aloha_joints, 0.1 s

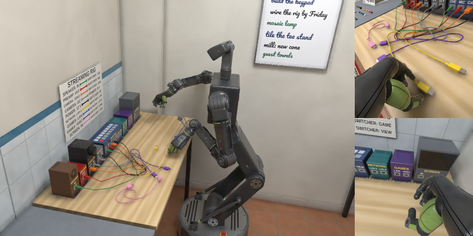R joints 52 67 -63 126 42 -59 92, 469 -208 958, 13 46 -88, 95 -31 -2, 10, tips 17 29 107, 17 65 108, 6 44 74, -10 40 66, -21 39 60. L joints -16 12 -42 134 -44 -98 100, 302 132 825, 36 -20 -91, -46 -89 1, 21, tips 15 -24 124, 14 -75 125, 6 -44 74, -10 -40 66, -21 -39 60. Torso joints 443. Base. Camera 22 1794 1826, 14 -90 -42, -99 -17 4
[-0.286, 0.202, -0.727, 2.336, -0.775, -1.711, 1.753, 0.21, 0.015, -0.024, 0.124, 0.014, -0.075, 0.125, 0.006, -0.044, 0.074, -0.010, -0.040, 0.066, -0.021, -0.039, 0.060, 0.911, 1.173, -1.095, 2.196, 0.732, -1.030, 1.602, 0.11, 0.017, 0.029, 0.107, 0.017, 0.065, 0.108, 0.006, 0.044, 0.074, -0.010, 0.040, 0.066, -0.021, 0.039, 0.060, 0.443, 0.000, 0.000, 0.000]

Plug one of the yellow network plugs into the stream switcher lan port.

[-0.266, 0.229, -0.716, 2.395, -0.720, -1.703, 1.681, 0.18, 0.015, -0.024, 0.124, 0.015, -0.070, 0.125, 0.006, -0.044, 0.074, -0.010, -0.040, 0.066, -0.021, -0.039, 0.059, 0.911, 1.173, -1.095, 2.196, 0.732, -1.030, 1.602, 0.11, 0.017, 0.030, 0.107, 0.017, 0.065, 0.108, 0.006, 0.044, 0.074, -0.010, 0.040, 0.065, -0.021, 0.039, 0.060, 0.443, 0.000, 0.000, 0.001]
